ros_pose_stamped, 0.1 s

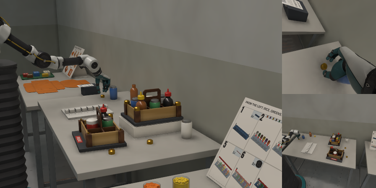R 664 -127 893, 0 0 -100, 92 39 0, 39, tips 15 20 124, 24 73 126, 6 74 125, -10 41 66, -21 39 60. Base. Camera -455 -2311 1431, 53 82 -23, 83 -55 -2
pose: {position: {x: 0.6642, y: -0.1271, z: 0.8933}, orientation: {x: -0.552, y: -0.834, z: -0.001, w: 0.001}}
gripper: {position: 0.0387}
thumb: {thumb_x: 0.0147, thumb_y: 0.0198, thumb_z: 0.1245}
index: {index_x: 0.0241, index_y: 0.0732, index_z: 0.1258}
middle: {middle_x: 0.0062, middle_y: 0.0739, middle_z: 0.1249}
ring: {ring_x: -0.0096, ring_y: 0.0406, ring_z: 0.0663}
little: {little_x: -0.0213, little_y: 0.0386, little_z: 0.0596}
base: {forward: 0.0000, left: 0.0000, turn_left: 0.000}

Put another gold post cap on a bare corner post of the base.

pose: {position: {x: 0.6651, y: -0.1279, z: 0.8769}, orientation: {x: -0.538, y: -0.843, z: 0.001, w: -0.001}}
thumb: {thumb_x: 0.0147, thumb_y: 0.0199, thumb_z: 0.1245}
index: {index_x: 0.0242, index_y: 0.0732, index_z: 0.1258}
middle: {middle_x: 0.0061, middle_y: 0.0739, middle_z: 0.1249}
ring: {ring_x: -0.0096, ring_y: 0.0406, ring_z: 0.0664}
little: {little_x: -0.0205, little_y: 0.0382, little_z: 0.0587}
base: {forward: 0.0000, left: 0.0002, turn_left: 0.000}
